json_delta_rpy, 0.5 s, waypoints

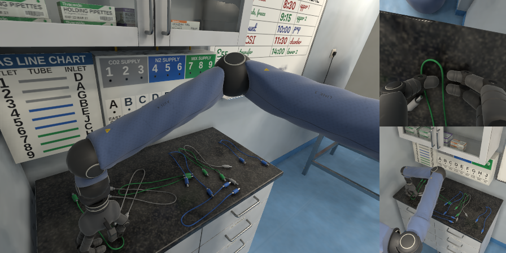R 814 91 2, 0 0 -100, 21 98 0, 15, tips 0 -19 158, 15 18 160, -15 18 160. Base. Camera 412 258 644, 50 -73 -47, -80 -59 7

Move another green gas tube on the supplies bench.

{"arm": {"position": {"x": 0.8, "y": -0.8, "z": -4.1}, "grip": 0.01, "thumb": {"thumb_x": 0.0, "thumb_y": 8.9, "thumb_z": -5.1}, "index": {"index_x": 0.0, "index_y": -7.4, "index_z": -3.4}, "middle": {"middle_x": 0.0, "middle_y": -7.4, "middle_z": -3.4}}}
